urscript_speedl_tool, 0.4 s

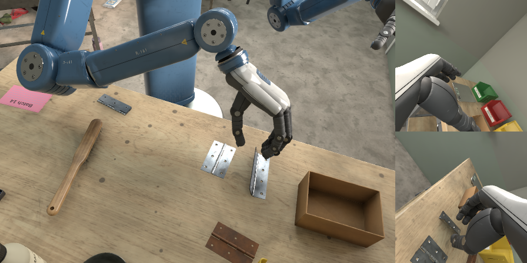R 174 552 402, -5 91 -41, 97 -5 -24, 39, tips 21 36 176, 30 97 178, 6 96 178, -18 97 173, -39 100 155. L 523 375 543, -37 24 -90, -92 1 38, 136, tips 21 15 175, 30 -148 177, 6 -149 178, -18 -150 173, -40 -147 146. Camera 631, 5 79 61, 100 -7 0

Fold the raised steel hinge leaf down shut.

speedl(in_tool([0.038, 0.022, 0.079, -0.15, 0.09, 0.06]), a=5) # right
rq_move(220) # right
set_thumb([0.000, 0.015, 0.002]) # right
set_index([0.000, -0.020, 0.000]) # right
set_middle([0.000, -0.018, 0.000]) # right
set_ring([0.000, -0.018, 0.000]) # right
set_little([-0.001, -0.020, 0.000]) # right
speedl(in_tool([0.000, 0.000, 0.000, 0.00, 0.00, 0.00]), a=5) # left
rq_move(0) # left
set_thumb([0.000, 0.000, 0.000]) # left
set_index([0.000, 0.000, 0.000]) # left
set_middle([0.000, 0.000, 0.000]) # left
set_ring([0.000, 0.000, 0.000]) # left
set_little([0.000, 0.000, 0.000]) # left
